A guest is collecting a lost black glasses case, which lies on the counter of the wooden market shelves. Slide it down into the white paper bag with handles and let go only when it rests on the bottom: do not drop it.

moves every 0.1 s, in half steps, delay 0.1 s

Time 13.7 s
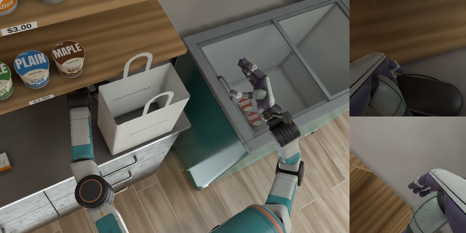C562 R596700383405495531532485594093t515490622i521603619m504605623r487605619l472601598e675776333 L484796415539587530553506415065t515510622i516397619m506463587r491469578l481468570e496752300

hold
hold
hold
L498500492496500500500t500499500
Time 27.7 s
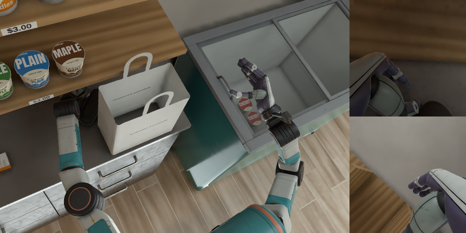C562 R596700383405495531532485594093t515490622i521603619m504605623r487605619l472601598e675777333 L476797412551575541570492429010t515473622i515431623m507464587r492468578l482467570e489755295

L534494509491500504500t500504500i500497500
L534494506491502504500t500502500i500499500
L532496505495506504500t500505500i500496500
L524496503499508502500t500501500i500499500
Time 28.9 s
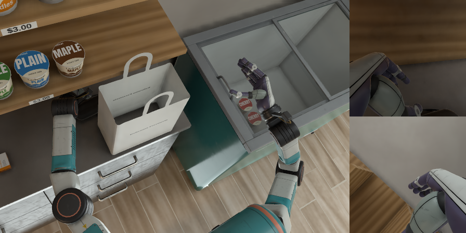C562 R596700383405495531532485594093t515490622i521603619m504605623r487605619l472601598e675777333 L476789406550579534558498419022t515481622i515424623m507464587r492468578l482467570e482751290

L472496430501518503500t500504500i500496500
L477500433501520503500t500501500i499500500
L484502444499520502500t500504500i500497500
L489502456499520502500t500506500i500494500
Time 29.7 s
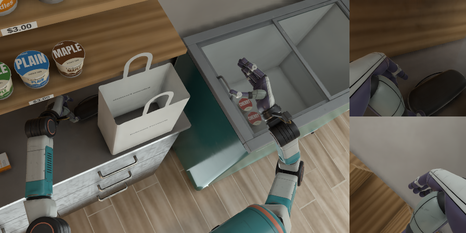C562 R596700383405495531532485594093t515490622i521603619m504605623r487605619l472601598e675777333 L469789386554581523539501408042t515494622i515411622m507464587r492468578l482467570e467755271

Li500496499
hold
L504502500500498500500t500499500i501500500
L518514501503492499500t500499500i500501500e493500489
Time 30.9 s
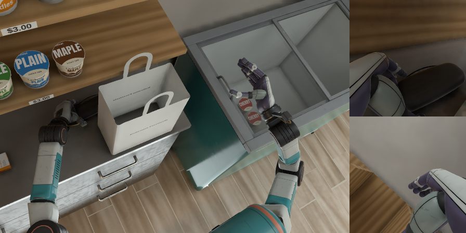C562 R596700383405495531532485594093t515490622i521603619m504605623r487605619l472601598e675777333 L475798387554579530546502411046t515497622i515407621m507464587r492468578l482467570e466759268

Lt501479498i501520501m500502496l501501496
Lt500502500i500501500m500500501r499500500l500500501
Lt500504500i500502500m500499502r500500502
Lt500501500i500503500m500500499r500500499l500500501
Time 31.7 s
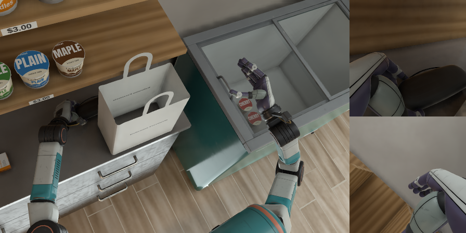C562 R596700383405495531532485594093t515490622i521603619m504605623r487605619l472601598e675777333 L475798387554579530546502411032t515489622i515418623m507466582r491470574l482469566e466759269

Lr500501496l501500497
Lm500500497r500501496
hold
hold
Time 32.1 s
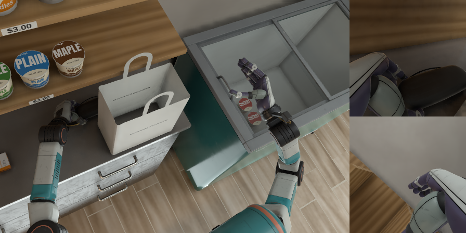C562 R596700383405495531532485594093t515490622i521603619m504605623r487605619l472601598e675777333 L475798387554579530546502411030t515488622i515418623m507467578r492471571l483469563e466759269

L497488498503500495500
L492474498508500486500
L488460500512500479500m500500499r500500498
L492450502514500473500
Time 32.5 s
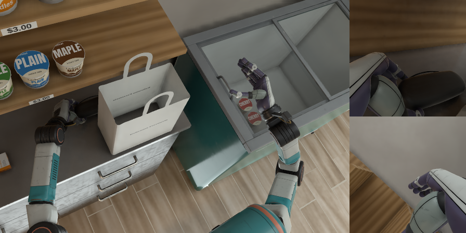C562 R596700383405495531532485594093t515490622i521603619m504605623r487605619l472601598e675777333 L474794387559574533546503411030t515488622i515418623m507467577r492471570l483469562e466760268

L499448506516500470500
L507452509515500471500
L506472506510500483500
hold
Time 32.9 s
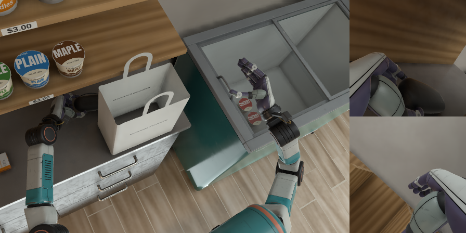C562 R596700383405495531532485594093t515490622i521603619m504605623r487605619l472601598e675777333 L475783389572556540547503412030t515487622i515418623m507467577r492471570l483469562e467762267

L501498498501500498500
hold
Lt500494499i501509500
Lt501488499i502515500m500500499r500500497l501500500
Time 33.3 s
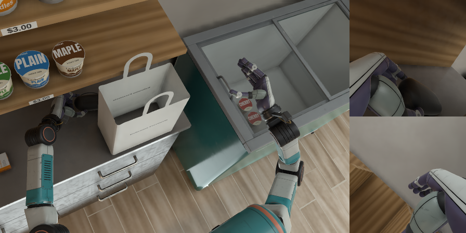C562 R596700383405495531532485594093t515490622i521603619m504605623r487605619l472601598e675777333 L475782389573555540547503412030t515487622i515418623m507467577r492471570l483469562e467763267

Lt501484498i502520499m500500497r500500496l501500498
Lm500501496l501500497
Lt501481497m500501496r500500496
Lm500500497r500500496l501499498
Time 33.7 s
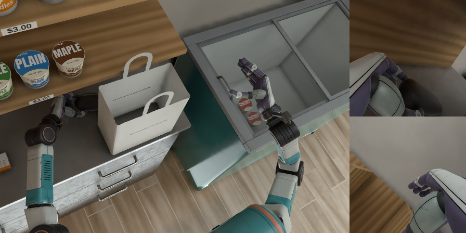C562 R596700383405495531532485594093t515490622i521603619m504605623r487605619l472601598e675777333 L475782389573555540547503412028t515488622i515421623m507467573r492471567l483470559e467763267

Li502518498m500500498
L498498499499500502500
L495488497496500507500
L490478494493500512500
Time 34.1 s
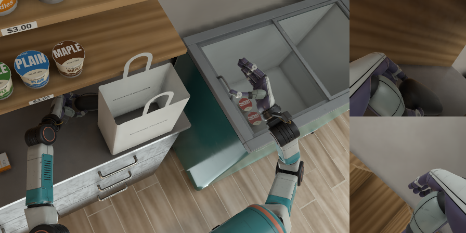C562 R596700383405495531532485594093t515490622i521603619m504605623r487605619l472601598e675777333 L474782388573556540547502412028t514487622i515421623m507467571r492471565l483469557e467763267

L485474482496496511500e481468477
L482478471500490507500
L479480464501488505500
L482480468501490505500
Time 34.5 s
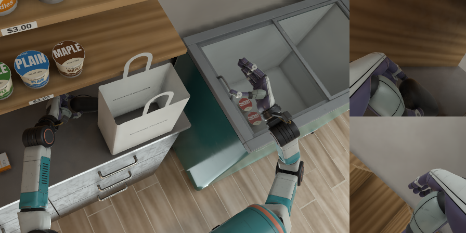C562 R596700383405495531532485594093t515490622i521603619m504605623r487605619l472601598e675777333 L471778384566562542551504414028t514487622i515421623m507467571r492471565l483469557e463757263

L490486482
Lt503481497m500500499r499500498
hold
hold
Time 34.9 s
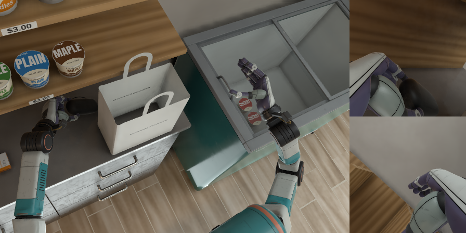C562 R596700383405495531532485594093t515490622i521603619m504605623r487605619l472601598e675777333 L469776381563563544554506416028t514487622i515421623m507467570r492471564l483469557e460755257

L497488482500496500500
L494478464500490504500
L492468451499488506500
L492460442497488505500
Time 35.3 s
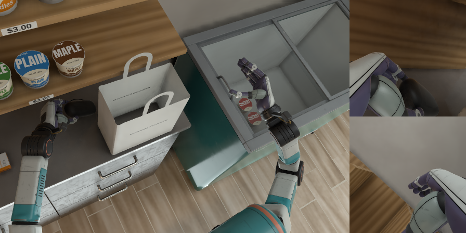C562 R596700383405495531532485594093t515490622i521603619m504605623r487605619l472601598e675777333 L467773376560565547558506418028t515487622i515421623m507467570r492471564l483469557e458753253

L494448436494486506500
L497434431493484508500
L503424432491486507500
L509418438490488506500e493454456
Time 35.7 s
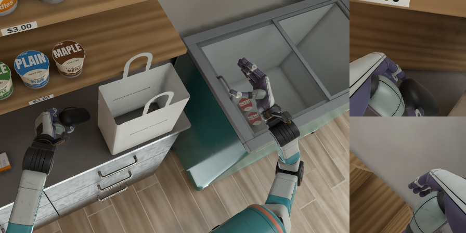C562 R596700383405495531532485594093t515490622i521603619m504605623r487605619l472601598e675777333 L466761362550570551566506426028t515487622i515421623m507467570r492471564l483469557e454746239

L513414447487490506500
L517408456485492505500
L519406465485492502500
L521402473485494502500
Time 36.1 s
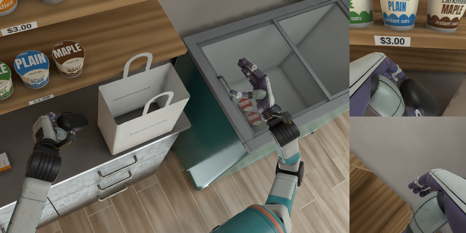C562 R596700383405495531532485594093t515490622i521603619m504605623r487605619l472601598e675777333 L468742350543576548572503431028t515487622i515421623m507467570r492471564l483469557e453736233

L522398483483496501500
L522398490481496500500e516434547
L523398500483496501500
L525398508483496501500
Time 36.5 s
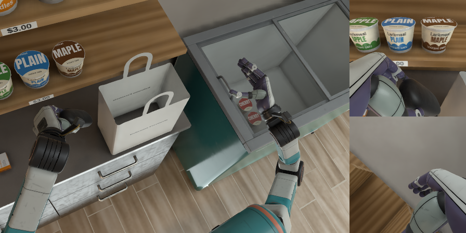C562 R596700383405495532532485594093t515490622i521603619m504605623r487605619l472601598e675777333 L473720347540582540575495435028t515487622i515421623m507467570r492471564l483469557e455725240

L529402517482498499500
L535408528480498498500
L544418535480496498500
L554428542482496499500
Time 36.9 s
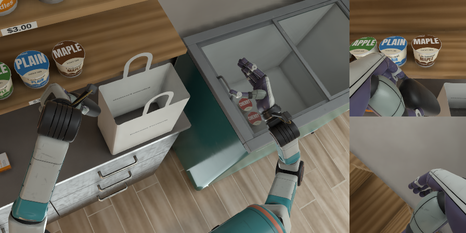C562 R596700383405495532532485594093t515490622i521603619m504605623r487605619l472601598e675776333 L480699351541587528577484438028t515487622i515421623m507467570r492471564l483469557e465709256

L565444548483496497500
L571462549484496495500e587444565
L568480545489496496500
L564492538490496497500
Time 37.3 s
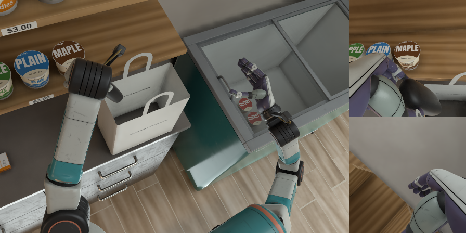C562 R596700383405495532532485594093t515490622i521603619m504605623r487605619l472601598e675776333 L494689361543589518578474443028t515487622i515421623m507467570r492471564l483469557e483694273

L556502531493498496500
L549506527495498497500
L539506521497498498500
L530506516498498499500
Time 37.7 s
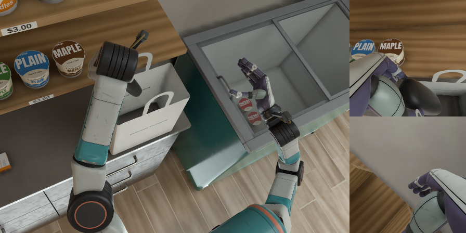C562 R596700383405495531532485594093t515490622i521603619m504605623r487605619l472601598e675777333 L506689368545588514578469446028t515487622i515421623m507467570r492471564l483469557e495691282

L517504507
hold
L499498497501500498500
hold
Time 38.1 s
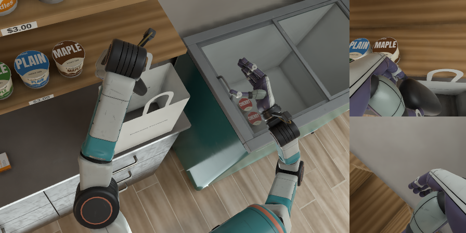C562 R596700383405495531532485594093t515490622i521603619m504605623r487605619l472601598e675777333 L509690370545588514578468446028t515487622i515421623m507467570r492471564l483469557e498691285

L500502500500502500500
L503518502497508505500t503481496i501518498l501500500
L505538503497516510500
L510560506497518510500
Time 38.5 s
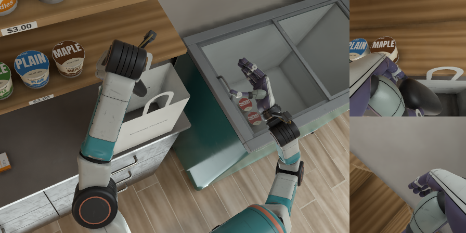C562 R596700383405495531532485594093t515490622i521603619m504605623r487605619l472601598e675776333 L510693370544589510576469443028t516487622i515420623m507467570r492471564l483469557e498692285

L515574509496516507500e467536501
L525582513498510503500t500483497e470538503
L531584511e473540507
L525588508498502499500
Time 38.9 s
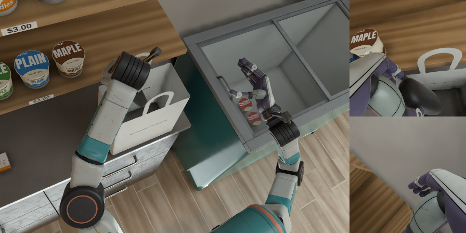C562 R596700383405495531532485594093t515490622i521603619m504605623r487605619l472601598e675777333 L514711372540591505572472437027t517486622i514420623m507467570r492471564l483469557e491700285

L517590503
L519592500502502497500
L521590501503504495500
L521588503501506494500e476548497
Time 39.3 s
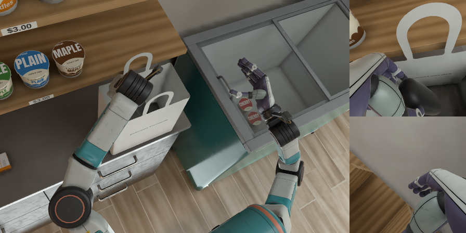C562 R596700383405495531532485594093t515490622i521603619m504605623r487605619l472601598e675776333 L519731373541591504571471435027t516486622i514420623m507467570r492471564l483469557e484711286

L520588505500508496500e482542499
L510584503498506496500
L500580500495502497500t499483497
L496574500494502499500
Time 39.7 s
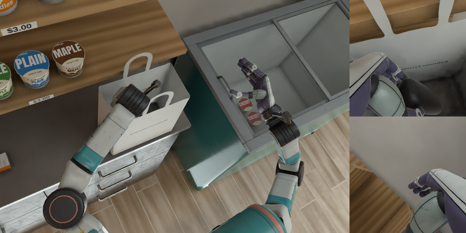C562 R596700383405495531532485594093t515490622i521603619m504605623r487605619l472601598e675776333 L522751374545590502567468433027t516486622i514420623m507467570r492471564l483469557e479722286

L497564501497502498500
L500554500497502498500
L502544501497502498500
L501534503
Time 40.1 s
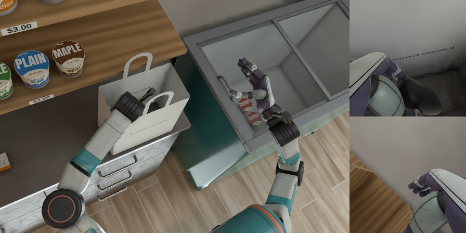C562 R596700383405495531532485594093t515490622i521603619m504605623r487605619l472601598e675777333 L522765374546589498565465433027t515486622i514420623m507467570r492471564l483469557e478730286

L502526501498500499500
L503512499
hold
L500498500
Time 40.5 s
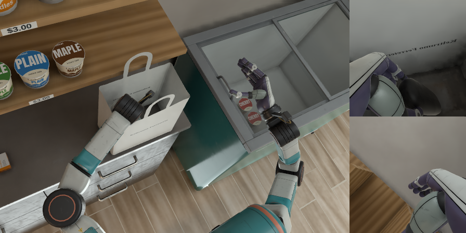C562 R596700383405495531532485594093t515490622i521603619m504605623r487605619l472601598e675776333 L522769375546589497565464433027t515486622i514420623m507467570r492471564l483469557e478733286

hold
hold
hold
L501500498
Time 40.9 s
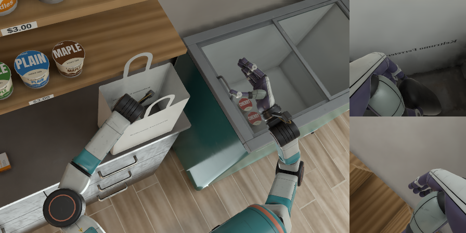C562 R596700383405495531532485594093t515490622i521603619m504605623r487605619l472601598e675776333 L522770375546589497565464433027t515486622i514420623m507467570r492471564l483469557e478733287

L499506497
L498510499
L500508500
L500506500
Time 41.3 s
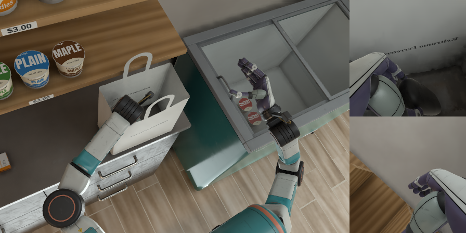C562 R596700383405495531532485594093t515490622i521603619m504605623r487605619l472601598e675777333 L522771375546589497565464433027t515486622i514420623m507467570r492471564l483469557e478734286

hold
hold
hold
hold
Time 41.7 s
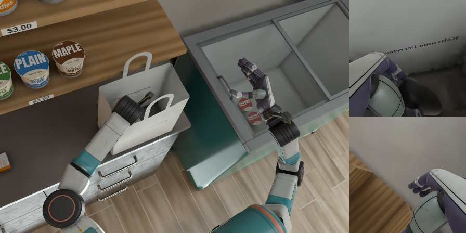C562 R596700383405495531532485594093t515490622i521603619m504605623r487605619l472601598e675777333 L522772375546589497565464433027t515486622i514420623m507467570r492471564l483469557e478734286

hold
hold
L501502498t500485498i502517499r500500499
Lt500494499i501507500l501500500
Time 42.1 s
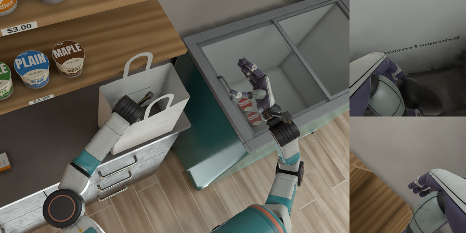C562 R596700383405495531532485594093t515490622i521603619m504605623r487605619l472601598e675777333 L522772374546588497565463433027t515486622i514420623m507467570r492471564l483469557e478734286

L500500500t500501500i500499500r499500500l499500500
Lr499500500l500500501
Lt500501500r499500500l501500500
Lt500501500i500501500r501500500l501500500
